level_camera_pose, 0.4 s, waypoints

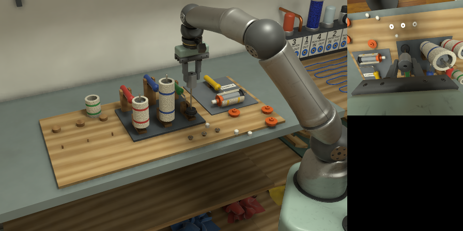R 55 624 1233, 0 100 0, -91 0 -41, 36. Base. Camera 825, -1 54 84, 100 1 0
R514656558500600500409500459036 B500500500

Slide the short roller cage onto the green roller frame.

R513657558501600501409501459029
